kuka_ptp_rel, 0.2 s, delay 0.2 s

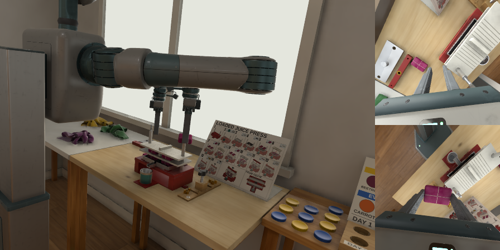R joints 99 65 -100 141 -89 86 -53, 400 -302 255, 0 0 -100, 79 62 0, 84. L joints 86 17 -95 105 85 -85 42, 537 0 187, -1 0 -100, -72 -70 1, 35. Torso joints 855. Base. Camera -417 -927 542, 78 59 -22, 62 -77 11

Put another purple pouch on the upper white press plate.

R: PTP_REL {A1 -2.27, A2 -5.88, A3 -0.97, A4 -3.13, A5 -2.49, A6 -1.49, A7 11.32}
R: GRIP(81.8)
L: PTP_REL {A1 -0.93, A2 2.92, A3 -1.42, A4 -0.79, A5 -1.71, A6 1.66, A7 -11.60}
SET_torso({t1 1.0})
